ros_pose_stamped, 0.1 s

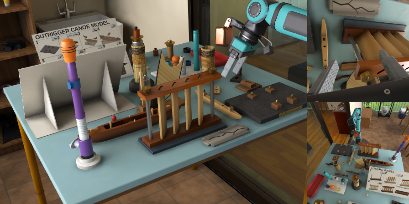R 487 261 218, 15 41 -90, -68 70 21, 77. Camera -693 697 724, 89 -12 -44, -17 -98 -7
pose: {position: {x: 0.4867, y: 0.2610, z: 0.2181}, orientation: {x: -0.347, y: 0.911, z: 0.169, w: 0.145}}
gripper: {position: 0.0772}

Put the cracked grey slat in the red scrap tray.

pose: {position: {x: 0.4754, y: 0.2485, z: 0.1957}, orientation: {x: -0.556, y: 0.792, z: 0.196, w: 0.161}}
